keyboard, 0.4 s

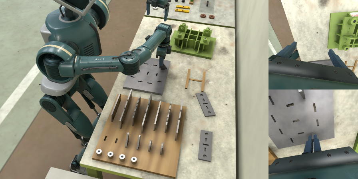R 150 963 1156, 0 100 1, 25 -1 97, 5. L 137 856 1463, 0 100 1, 81 1 -58, 110. Base. Camera 1875, 0 71 70, 100 0 0

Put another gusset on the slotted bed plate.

R> f10 w2 x5
